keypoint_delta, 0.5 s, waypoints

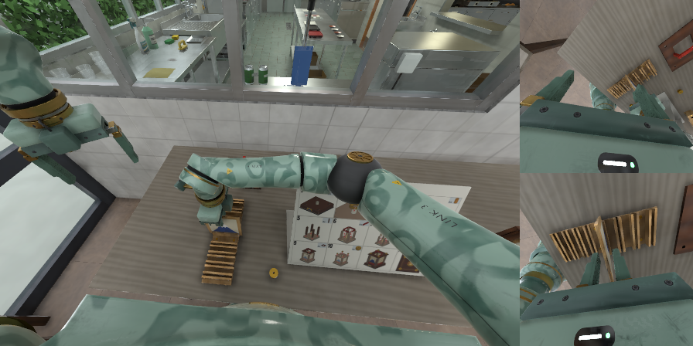R -118 484 230, -1 100 1, 9 -1 100, 24. L -338 277 250, 0 100 0, 87 0 50, 110. Base. Camera 1413, 0 77 64, 100 0 0

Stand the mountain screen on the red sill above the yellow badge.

R500500500502500524498501477 L500500500500501498499500500 B500500499
